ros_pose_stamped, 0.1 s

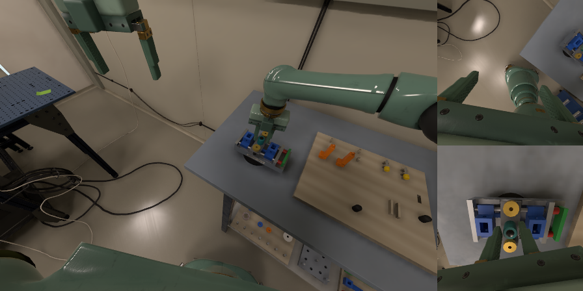R 550 -65 95, 0 0 -100, -14 -99 0, 31. L 444 259 358, 0 0 -100, 0 -100 0, 110. Base. Camera 162 15 515, 61 12 -78, 19 -98 0
right_pose: {position: {x: 0.5501, y: -0.0651, z: 0.0949}, orientation: {x: -0.998, y: 0.068, z: 0.001, w: 0.001}}
right_gripper: {position: 0.0306}
left_pose: {position: {x: 0.4442, y: 0.2588, z: 0.3576}, orientation: {x: 1.000, y: 0.000, z: 0.001, w: 0.000}}
left_gripper: {position: 0.1100}
base: {forward: 0.0000, left: 0.0000, turn_left: 0.000}

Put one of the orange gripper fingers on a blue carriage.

right_pose: {position: {x: 0.5500, y: -0.0672, z: 0.1143}, orientation: {x: -0.998, y: 0.068, z: 0.001, w: 0.001}}
left_pose: {position: {x: 0.4438, y: 0.2587, z: 0.3578}, orientation: {x: 1.000, y: 0.000, z: 0.001, w: 0.000}}
